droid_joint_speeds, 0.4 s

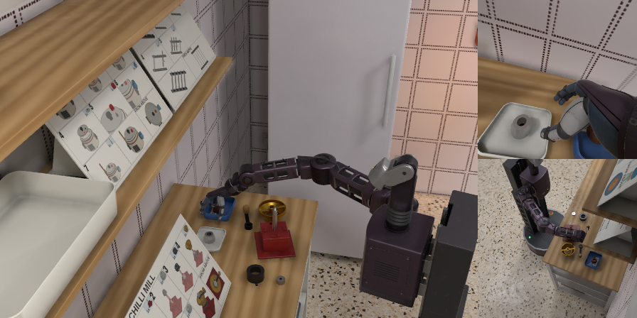R joints 92 28 -103 56 99 -35 36, 706 -102 74, 5 44 -90, 100 -2 4, 53, tips 13 6 105, 20 72 106, 5 72 105, -8 33 56, -18 32 50. Torso joints 598. Base. Camera -122 1212 1281, 40 -75 -53, -89 -46 -3

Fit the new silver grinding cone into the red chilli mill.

[-0.16, -0.17, 0.22, -0.17, 0.35, -0.11, -0.76, 0.34, 0.000, 0.000, 0.000, 0.000, 0.000, 0.000, 0.000, 0.000, 0.000, 0.000, 0.000, 0.000, 0.000, 0.000, 0.000, 0.003, 0.000, 0.000, 0.000]
